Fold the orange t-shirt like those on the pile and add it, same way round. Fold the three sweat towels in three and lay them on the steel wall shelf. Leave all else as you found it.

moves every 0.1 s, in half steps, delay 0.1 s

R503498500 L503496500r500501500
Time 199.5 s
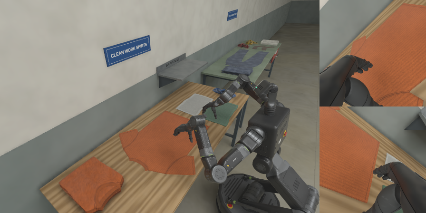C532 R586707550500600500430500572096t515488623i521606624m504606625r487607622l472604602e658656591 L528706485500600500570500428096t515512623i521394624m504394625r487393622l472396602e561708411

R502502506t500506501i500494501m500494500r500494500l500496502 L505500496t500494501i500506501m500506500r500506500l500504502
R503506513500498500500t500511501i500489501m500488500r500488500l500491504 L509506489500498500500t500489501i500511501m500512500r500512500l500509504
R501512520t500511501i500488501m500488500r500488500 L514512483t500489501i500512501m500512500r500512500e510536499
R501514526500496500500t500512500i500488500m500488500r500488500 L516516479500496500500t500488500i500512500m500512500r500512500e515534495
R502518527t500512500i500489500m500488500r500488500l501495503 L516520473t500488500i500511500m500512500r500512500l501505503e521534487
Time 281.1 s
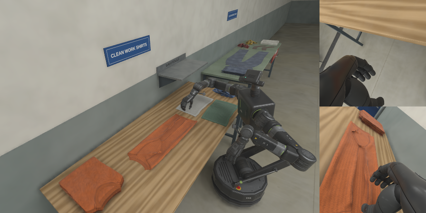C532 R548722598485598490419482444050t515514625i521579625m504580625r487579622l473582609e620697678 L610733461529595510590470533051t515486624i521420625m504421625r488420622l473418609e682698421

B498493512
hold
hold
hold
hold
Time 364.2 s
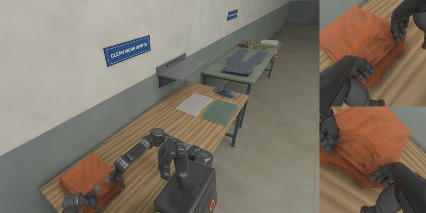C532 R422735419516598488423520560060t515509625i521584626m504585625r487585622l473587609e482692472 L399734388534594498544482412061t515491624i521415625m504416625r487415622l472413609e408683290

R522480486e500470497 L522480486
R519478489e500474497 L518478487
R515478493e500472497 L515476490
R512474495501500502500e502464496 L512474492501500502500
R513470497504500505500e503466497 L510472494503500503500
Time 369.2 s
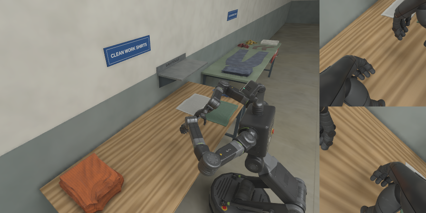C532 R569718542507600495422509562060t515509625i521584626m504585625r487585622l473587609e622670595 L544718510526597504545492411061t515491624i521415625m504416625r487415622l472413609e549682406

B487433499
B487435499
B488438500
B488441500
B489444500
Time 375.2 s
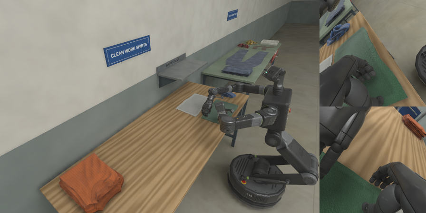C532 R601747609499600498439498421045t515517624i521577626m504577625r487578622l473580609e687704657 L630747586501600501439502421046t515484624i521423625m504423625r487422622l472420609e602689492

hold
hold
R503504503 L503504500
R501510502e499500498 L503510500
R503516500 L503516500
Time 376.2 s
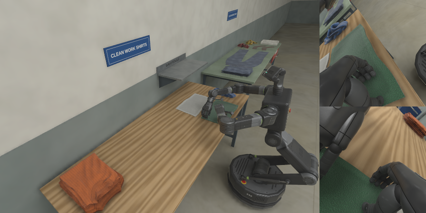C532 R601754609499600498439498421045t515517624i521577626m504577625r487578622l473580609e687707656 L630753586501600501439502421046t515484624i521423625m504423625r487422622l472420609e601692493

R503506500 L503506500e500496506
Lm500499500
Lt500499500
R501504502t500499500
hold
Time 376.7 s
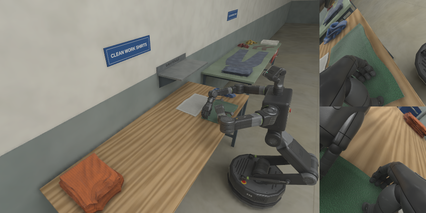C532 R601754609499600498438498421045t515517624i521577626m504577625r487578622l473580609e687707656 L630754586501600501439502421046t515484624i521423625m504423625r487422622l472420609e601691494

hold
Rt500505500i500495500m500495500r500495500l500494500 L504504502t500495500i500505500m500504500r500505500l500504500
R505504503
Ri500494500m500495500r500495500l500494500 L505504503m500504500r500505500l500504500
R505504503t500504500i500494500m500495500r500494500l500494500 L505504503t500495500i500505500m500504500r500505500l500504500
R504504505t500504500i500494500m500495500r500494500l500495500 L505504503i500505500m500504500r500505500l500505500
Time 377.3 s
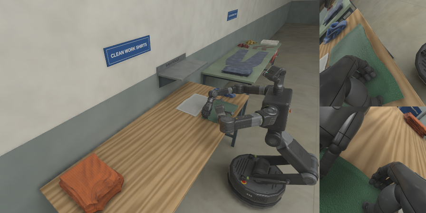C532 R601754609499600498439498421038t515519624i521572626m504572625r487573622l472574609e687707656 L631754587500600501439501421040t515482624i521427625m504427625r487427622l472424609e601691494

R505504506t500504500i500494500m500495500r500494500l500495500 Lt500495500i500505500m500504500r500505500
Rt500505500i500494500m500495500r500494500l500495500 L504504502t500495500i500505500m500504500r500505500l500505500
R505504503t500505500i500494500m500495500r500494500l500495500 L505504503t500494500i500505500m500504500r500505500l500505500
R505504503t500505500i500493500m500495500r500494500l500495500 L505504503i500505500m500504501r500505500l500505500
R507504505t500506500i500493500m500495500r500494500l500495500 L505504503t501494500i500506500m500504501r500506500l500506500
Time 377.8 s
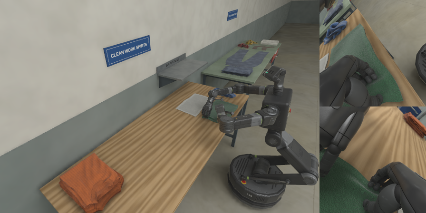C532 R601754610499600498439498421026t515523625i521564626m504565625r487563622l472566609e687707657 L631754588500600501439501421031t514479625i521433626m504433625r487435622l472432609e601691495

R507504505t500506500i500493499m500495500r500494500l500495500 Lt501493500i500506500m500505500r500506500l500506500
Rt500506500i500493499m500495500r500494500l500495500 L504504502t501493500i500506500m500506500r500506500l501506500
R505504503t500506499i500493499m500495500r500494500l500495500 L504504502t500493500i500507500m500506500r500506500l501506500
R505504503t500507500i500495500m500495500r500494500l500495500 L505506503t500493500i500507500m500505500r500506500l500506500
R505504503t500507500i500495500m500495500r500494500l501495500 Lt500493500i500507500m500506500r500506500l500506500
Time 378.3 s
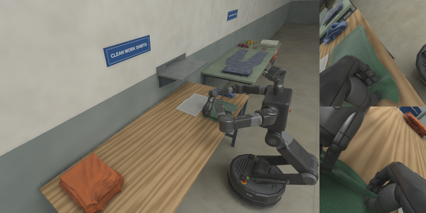C532 R602754611499600499438498421011t515529625i521555625m504557625r487554622l472558609e688708658 L632754589501600502439502421017t515472625i521441626m504440626r487444622l473441609e601691496

R505504503i500495500m500495500r501494499l501495500 L504506502t501492499i500508499m500506500r500506500l500506500
R505506503t500508499i500493498m500495500r501495499l500495500 L504506502t501491499i500508498r500506500l500506500
R507506505t500509499m500495500l500495500 L505506503t501496499i500508498m500506499r500505499l500506500
Rt500504499i500497499m500494500 L507506502m500506499
R505506506t500507498i499496499m500498499 Lm500506499
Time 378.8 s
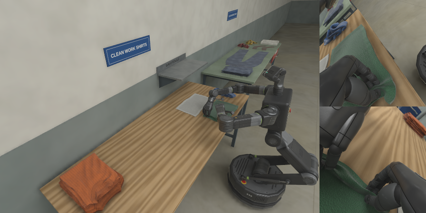C532 R603754612499600498439498421004t515533626i522553626m504552626r488547621l472550609e689708658 L633754589501600502439502421006t514469625i522449626m504447626r487451622l472450610e601691497

R505506506t500512497i499492498m500496498 L504506502t501495499i499502499m500504499
R506506508t501515496i499491497 L504506502t501490498i499504499m500502499
Rm501496498 Lt502485496i499506498m500502498
hold
hold
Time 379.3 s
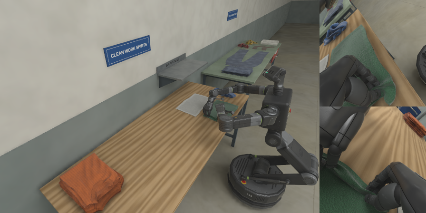C532 R603754612499600498439498421003t515534625i522552626m504552626r488547621l472549609e689708659 L633754590500600502439502421004t514469625i521450625m504449626r487452621l472451610e600691498

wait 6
R505500503502500499500 L506498500
R507492505503500497500 L507490502498500501500
R506482508 L507480505
R508472509 L509472508498500501500
R512466511 L512468511
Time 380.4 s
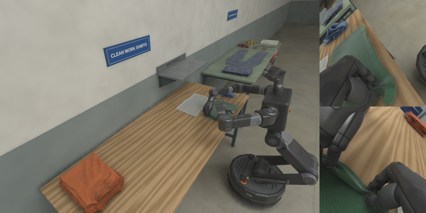C532 R604753613500600499439500421003t515534625i522552626m504552626r488547621l472549609e690707659 L633752590500600501439501421004t514468625i521450625m504449625r487452621l472451610e600690498

R515468514 L516468515
R516474518 L516474515
R514478517e508484512 L515480514
R509486511 L509488508
L505494503
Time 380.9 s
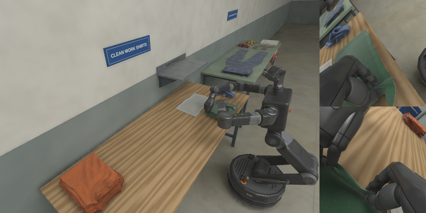C532 R606746616500600499439499421003t515534625i522552626m504552626r488547621l472549609e692703663 L636746593500600501439500421004t514468625i521450625m504449625r487452621l472451610e600687502

Lt502487497
hold
hold
R508496509 L508496509498500501500
R513494518 L513494518
R518492527498500501500 L519492526497500503500e497484537
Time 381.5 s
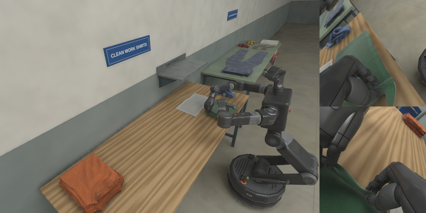C532 R607745618500600500439500421003t515534625i522552626m504552626r488547621l472549609e693702663 L637745595500600500439500421003t514468625i521450626m504449625r487452621l472451610e600686503

R520492530497500503500 L522492529e498482541
R523494533497500503500 L523494533497500503500
R524496535495500504500 L523496533495500504500
R524498535495500504500 L524496535495500504500
R523500536495500504500 L524498535495500504500
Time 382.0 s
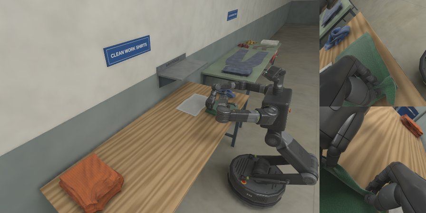C532 R612744625498600497439496421003t515534625i522552626m504552626r488547621l472549609e699704669 L642744602498600497439496421003t514468625i521450626m504449625r487452621l472451610e599683514

R523502533494498505500 L523504533494500505500
R523508533494500505500 L522508532494500505500
R520512530494500505500 L522512529494500505500
R519514526493500504500 L519516526494500505500m500503499
R517516523493500504500 L518518521494500505500e512492548
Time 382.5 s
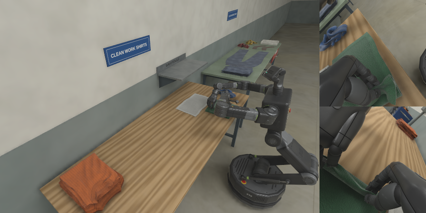C532 R617746634493599492439490421003t515534625i522552626m504552626r488547621l472549609e708708673 L647745611493599492439490422003t514468625i521450626m504449625r487452621l472451610e601681528

R514518520494500505500 L516518518494500505500
R510516515494500505500 L512514514495500504500
R509514511495500504500 L509514511495500504500
R505506506e505502503
Re501496502
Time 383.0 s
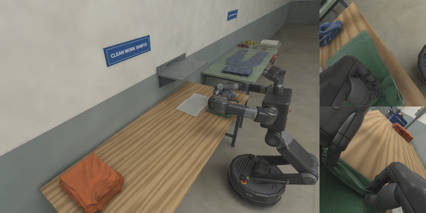C532 R620750638490599486439483422003t515534625i522552626m504552626r488547621l472549609e714713675 L650750616489599487439483422003t514468625i521450625m503450625r487452621l472451610e603680538

hold
Lt502486496
hold
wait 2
R499498496 L502500496
hold
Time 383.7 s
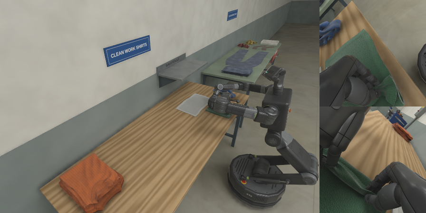C532 R621750639489598486440483422003t515534625i522552626m504552626r488547621l472549609e714712675 L650750616489598486439482422003t514468625i521450625m503450625r487452621l472451610e604680538

hold
L500498497
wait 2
R499496498502500499500 L500498497502500499500
R499496498503500497500t500509497i499496499m500500499r499504501l499504501 L500496497505500496500t501491497i500502499m501498500r500496501l499496500
R499494496506500495500t500497499i500510501m499512500r499515502l497513502 L500496497506500495500t501502499i500488501m500487501r499485502l498484501
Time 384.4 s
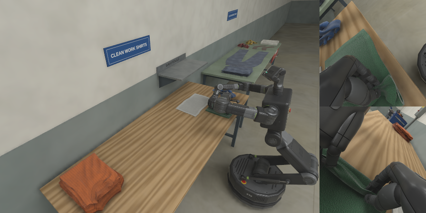C532 R620750638490599487439483422003t515534625i522552626m504552626r488547621l472549609e714712675 L650750615489599487439483422003t514468625i521450625m503450625r487452621l472451610e603680538

R499494496509500495500t500485499i499520500m500520499r499525501l499526501 L499496496506498495500t501513499i500477501m500480500r499476501l499476501
R499494496509500495500t500482499i500523500m500524500r499526500l501526499 L499496496509498495500t501516499i500475499m500476500r500476499l501476500
R500496494508500494500i500519498m500516499r501517499 L498496494509500495500t500514500r501484499
R498496494509500492500r501508499 L498496494509500492500i500491499r501492499l502491499
R498496494510500494500t500498500i500504499 L498498494509500492500
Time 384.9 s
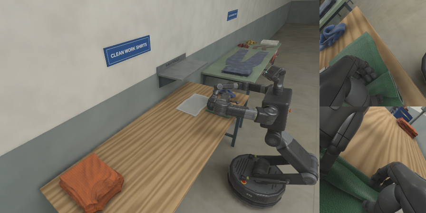C532 R620750638495600493439491421041t515518624i521573626m504576626r487575622l472577610e711709675 L650750615494600493439491421041t515482624i521426625m504425625r487426622l472425610e602683533

R499496493510500494500 L496498493512500492500
R498496494512500492500 L496498493512500492500r500499500
R496496493512500490500 L496498493511500491500t500499500
R497500490512500490500 L496498493512500490500
R495500491515500490500 L495500491515500490500
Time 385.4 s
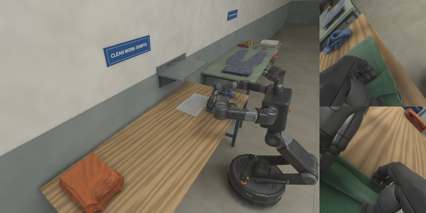C532 R619749637502600502439503421046t515516624i521577625m504578625r488577622l472579609e706705673 L649750614502600502439503421047t515484624i521423625m504422625r487422622l473421610e600687526

R494498490515500490500 L495500491515500490500
R495498491515500490500 L498500491514500488500
R498500494512500490500 L499502493512500490500
R500504497511500491500 L500504497512500492500
R502504499510500494500 L500506500510500494500
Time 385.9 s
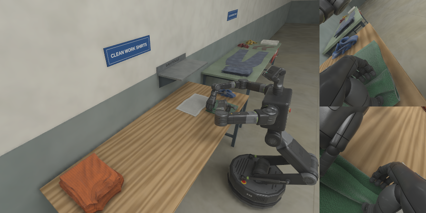C532 R618750636512598515440519423046t515516624i521577625m504578625r488577622l472579609e699701669 L648750612511598515440519422046t515483624i521423625m504422625r487422622l473421610e599695517

R504502502e490488495 L504504502506500495500
R508500506503500497500 L505500506
R511500509 L511498509
R512500511 L513500512500500500500e499496517
R512500514 L513500515502500499500e500496518
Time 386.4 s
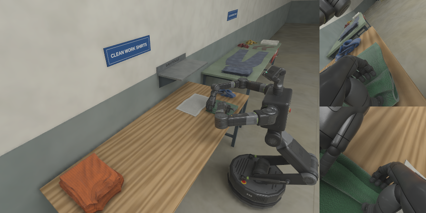C532 R619751637515597520440525424046t515516624i521577625m504578625r488577622l472579609e698699668 L649751614515597519441524423046t515484624i521423625m504422625r487422622l473421610e599698515

R514498517502500499500 L514500517
R516498518 L514498517
R517500520 L517500517t501500500
R518500521 L518498521
R521498524 L521500524
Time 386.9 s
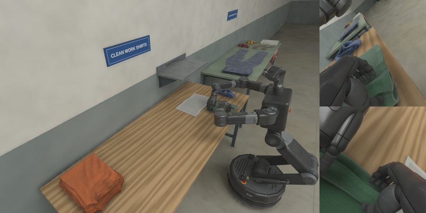C532 R622751641516597520441526424046t515516624i521577625m504578625r488577622l472579609e701699670 L652751618516597520441525423046t515484624i521423625m504422625r487422622l473421610e599697521

R523498527m500499500 L523500527
R525498529 L525498529
R526498530 L527498532
R529500533i499500500 L529500533e508494543
R529500533 L530500535e509494545
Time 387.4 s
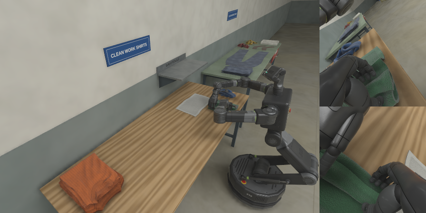C532 R627751647516597520441525424046t515516624i521577625m504577625r488577622l472579609e708700674 L657751624515597520441525423047t515484624i521423625m504422625r487422622l473421610e601697530

R527498535 L527498535e511496543
R527498535 L527500532t500500501e511500541
R527498532 L526500530e511500538
R525500529 L525500529e511500535
R521496524i501500500 L522498526t500499500
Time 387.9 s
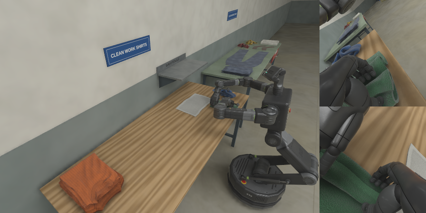C532 R635751657516597520440525424046t515516624i520577625m504577625r488577622l472579609e715700678 L665751634515597520441525423047t515485625i521423625m504422625r487422622l473421610e604695541

R519492523 L519492523
R518486521500500500500e516488507 L518486521
R516480518498498501500i500499500 L516480518500500500500t500499499
R513474515497500503500 L515476514498500501500
R512474511495500504500 L512474511495500504500
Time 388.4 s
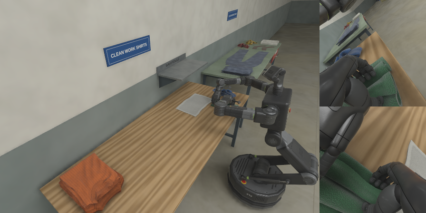C532 R640749663515597519441525423046t515516624i521577625m504577625r488577622l472579609e721698680 L669749640515597519441525423046t515484625i521423625m504422625r487422622l473421610e607694548

R509470511495500504500 L512472511494500505500
R509470511494500505500i500501500 L509472511494500505500
R509470511492500506500 L509470511494500505500
R509474508492500506500 L508472506492500506500
R507476505494500505500 L508476503492500506500
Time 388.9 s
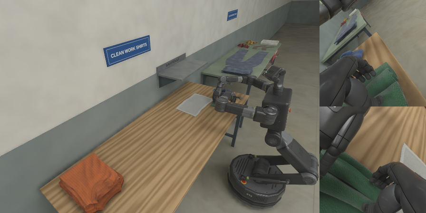C532 R642742667511598514440518422046t515516624i521577625m504577625r488577622l472579609e725697682 L672743644511598514440518422046t515483624i521423625m504422625r487422622l473421610e610688554

R504484502495500504500 L504484502
hold
hold
hold
hold
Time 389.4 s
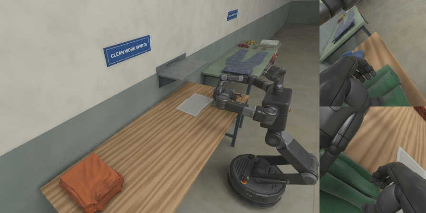C532 R643739668508599511439513422046t515516624i521578625m504577625r488577622l472579609e727697682 L673740645509599511439514422046t515483624i521423625m504422625r487422622l473421610e611685556

hold
hold
R504498505498500501500t500502500i500498500m500498500r500498500l500498500 L505498506498500501500t500498500i500502500m500502500r500503500
R510498512497500503500t500505500i500495500m500495500r500495500l500495500 L510498515497500503500t500496500i500505500m500505500r500505500l500503499
R517498523494500502500r500495500 L515498521495500504500t500496500m500505500r500505500e522488532
R518498524493500504500t500505500i500495500m500495500r500495500l500495500 L518498524497500505500t500496500i500505500m500505500r500505500l500503500
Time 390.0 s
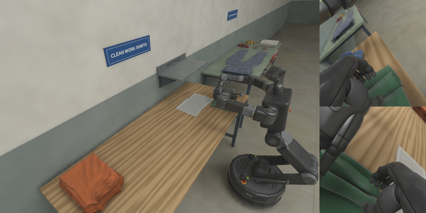C532 R644740670507599509439512421040t515519624i521575625m504574625r488574622l472576609e728697683 L674740647508599509439512421041t515481624i521426625m504425625r487426622l473422609e613685558

R519500526492500506500t500504500i500496500m500496500r500496500l501496500 L518500527497500505500t500497500i500504500m500504500r500504500l500505500
R519502526492500506500t500499500i500499500m500501500 L518500527494500505500t500497500
R518502524494500505500t500504500i500497500m500499500 L519500526494500505500t500499500i500501500m500501500
R518502524495500504500t500501500i500499500 L518502524495500504500t500494499i500503499m500502499e526510530
R515504521495500504500t500504500i500498500 L515504521497500503500t500501500i500501500m500501500e521520524
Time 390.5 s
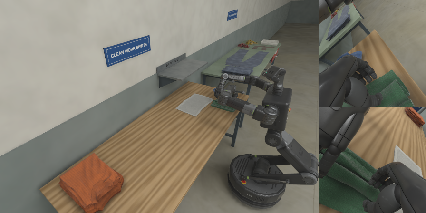C532 R648740676503600503439504421034t515522624i521571625m504571625r488570622l473572609e734700684 L678740653503600505439506421032t515477624i521430625m504430625r487430622l473428609e620683567

R513506518495500504500t500509498i500495499m500497499 L513506518497500503500t500496500i500503500m500502500e519526523
R510514512497500503500t500501500i499500500m500499500 L510514512t500501501i500499501m500500501e515534521
R508522509497500503500t500498500i500501500 L509522511498500501500i500499500m500499500e513542515
R506526508m500501501 L505526506498500501500m500499500e510540512
R505522506 L504520505e510532512
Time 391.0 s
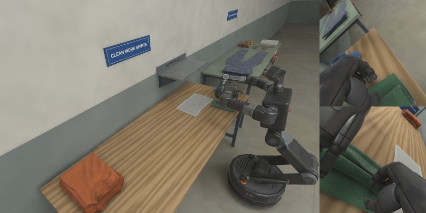C532 R651745681499600499439499421028t515526624i521569625m504569625r488570622l473572609e738702684 L681745658501600502439502421030t515476625i521431625m504431625r487430622l473428609e624690573

R504514502 L503512500e505520506
R502502499500500500500 L502502499
hold
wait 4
L499498496
hold
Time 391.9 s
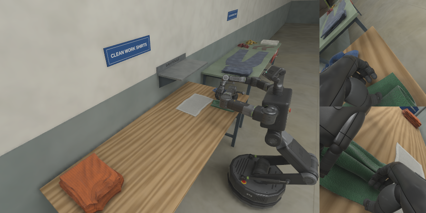C532 R652747682499600499439499421030t515524624i521569625m504569625r488570622l473572609e738704684 L682747659501600502439502421030t515476625i521431625m504431625r487430622l473428609e625694573

hold
hold
R500502497 L503502500
R500506497 L504506502
R500510497 L505510503
R500514497 L505512503
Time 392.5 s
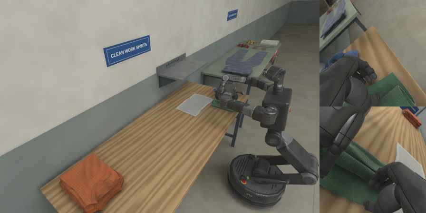C532 R652748682499600499439499421030t515524624i521569625m504569625r488570622l473572609e738704684 L682748659501600502439502421030t515476625i521431625m504431625r487430622l473428609e625695574

R499516496 L504516502
R499516496e497502500 L502518499e505524503
R499514496 L499516496e503530500
R498512494 L498514494e502528499
R498510494 L496510493e500518497
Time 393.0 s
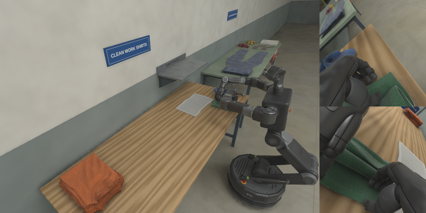C532 R652753681499600499439499421030t515524624i521569625m504569625r488570622l473572609e738705684 L683753660501600501439502421030t515476625i521431625m504431625r487430622l473428609e626699574

R498508494 L495508491
Lt500501500
hold
Rt500501500 Lt500503500
Rm500501500 Lt500504500
Ri500501500
R499502496t500505500i500496500m500496500r500495500l500495500 Lt500498501i500504500m500505500r500505500l500505500
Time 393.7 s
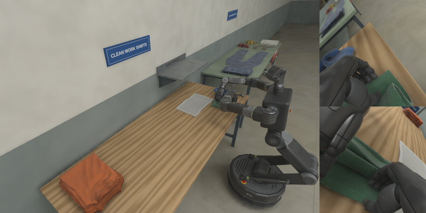C532 R651754681499600499439499421030t515524624i521569625m504569625r488570622l473572609e738705683 L682754659501600502439502421028t515474624i521431625m504431625r487430622l473428609e626701573

R498502494 L498502494
Rm500496500r500495500 Li500504500m500505500r500506500l500505500
R499502496t500504500i500496500m500496500r500495500l500495500 L498502494t500496500i500504500m500505500r500506500l500505500
R499502496t500504500i500496500m500496500r500495500l500495500 L498502494t500496500i500504500m500505500r500506500l500505500
R498502494i500496500m500496500r500494500l500495500 L498502494t500496500i500504500m500505500r500506500l500505500
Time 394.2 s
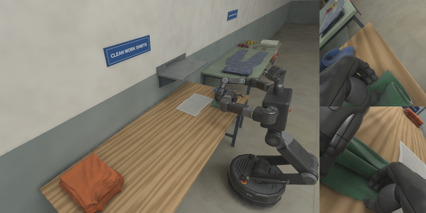C532 R651754680499600499439499421020t516528624i521564625m504564625r488563622l473565609e737706683 L681754659501600502439502421019t515470624i521436625m504437625r487438622l473435609e625701573

R498502494t499504500i500495500m500496500r500494500l500495500 L498502494t500496500i500505500m500505500r500506500l500505500
R499504493t499504500i500495500m500496500r500494500l500495500 L498504494t500495500i500505500m500505500r500506500l500505500
R499504493t499505500i500495500m500496500r500494500l500495500 L498504494t500495500i500505500m500505500r500506500l500505500
Rt500505500i500495500m500496500r500494500l500495500 L498504494t500495500i500505500m500505500r500506500l500505500
R498504494t500506500i500495500m500496500r500494500l500495500 L498504494t500494500i500505500m500505500r500506500l500505500
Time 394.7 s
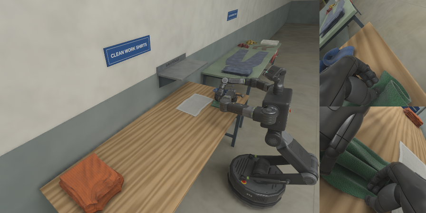C532 R650754679499600499439499421009t515533625i521557625m504557625r488554622l472557609e737706683 L681754658501600502439502421007t515465625i521443625m504445625r487447622l472443609e624701572

Rt500506500i500494500m500496500r500494500l500495500 L496504493t500493500i500506500m500505500r500506499l500505500
R498504494t500506500i500494500m500496501l500495500 L496504493498500501500t500492499i500507499m500506499l500505500
R498504494t500507499i500493499m500496500l500496500 L496504493t500497499i500508498m500507499l500505500
Rt500503499i500494498m500495500 Lt501492498i499505498m500503499
Ri500496499m500494500 Lt501487496i499507497m501503498
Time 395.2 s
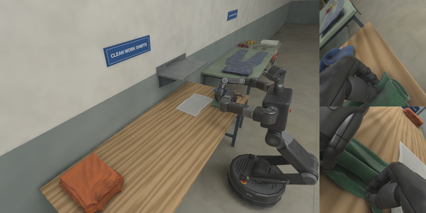C532 R650754679499600499439499421001t515535626i522552626m504552626r488547622l472550609e736706683 L680754657501600502439502421002t514465626i522447626m503449626r487453621l472450609e624701572

Rt500509498i499496499m500500499 Lt502483496i499507498m501503498
Rt500514497i499494498m500500499
Rt500516495i499493497m500500498
Lt501485495i499509497m500505498
Rt500515495i499492497m500498499
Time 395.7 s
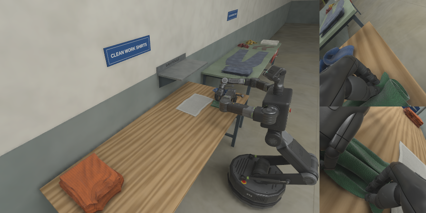C532 R649754679499600499439499421000t516536626i522551626m504551625r488547622l472549609e736706683 L680754657501600502439502421001t514463626i522447627m504448626r487453621l472452609e624701572

hold
R500504497
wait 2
R500496497 L499498496
R500488497502500499500 L499488496498500501500
R500476497 L500476497
R500466494502500499500 L502466496498500501500
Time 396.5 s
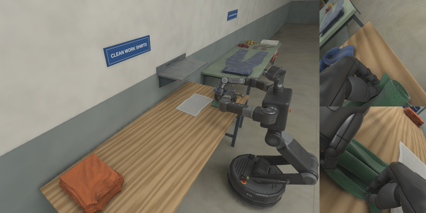C532 R649753678500600499439500421000t515535626i521550625m504550625r488547622l472549609e736705683 L680753657500600501439501421000t514463626i522447627m503449626r487453621l472452609e623701572

R499460493 L501460492
R496460493 L497460490
R495464491 L494466490
R494472490 L492474488
R496482493 L495482491
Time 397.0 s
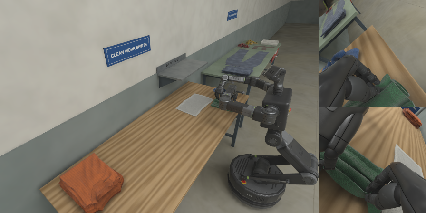C532 R649744677500600500439500421000t515535626i521550625m504550625r488547622l472549609e735702684 L679744655500600500439500421000t514463626i522447627m503449626r487453621l472452609e622696571

hold
hold
hold
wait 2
R496488493 L499490493
R494478490498500501500 L495480488502500499500
